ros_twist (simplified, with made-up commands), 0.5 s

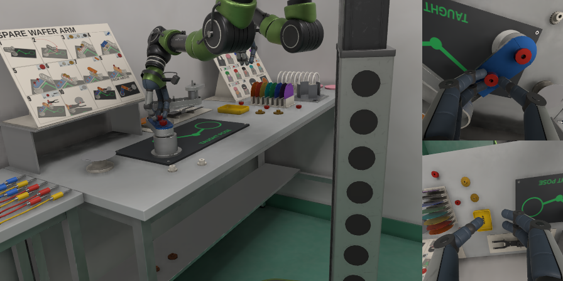R 259 -462 229, 0 0 -100, 37 93 0, 32, tips 0 -25 145, 12 24 147, -12 24 147. L 479 -37 113, 0 0 -100, 19 98 0, 17, tips 0 17 145, 12 -18 147, -12 -16 146. Base. Camera -12 1098 403, 26 -92 -30, -97 -25 -6

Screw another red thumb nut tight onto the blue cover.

right_twist: {linear: {x: 0.000, y: 0.000, z: 0.000}, angular: {x: 0.00, y: 0.00, z: 0.00}}
right_gripper: {position: 0.031}
right_thumb: {thumb_x: 0.000, thumb_y: 0.000, thumb_z: 0.000}
right_index: {index_x: 0.000, index_y: 0.000, index_z: 0.000}
right_middle: {middle_x: 0.000, middle_y: 0.000, middle_z: 0.000}
left_twist: {linear: {x: 0.001, y: -0.001, z: 0.000}, angular: {x: 0.02, y: 0.00, z: -1.80}}
left_gripper: {position: 0.001}
left_thumb: {thumb_x: 0.000, thumb_y: -0.010, thumb_z: -0.005}
left_index: {index_x: 0.000, index_y: 0.006, index_z: -0.003}
left_middle: {middle_x: 0.000, middle_y: 0.005, middle_z: -0.001}
cmd_vel: {linear: {x: 0.000, y: 0.000}, angular: {z: 0.000}}
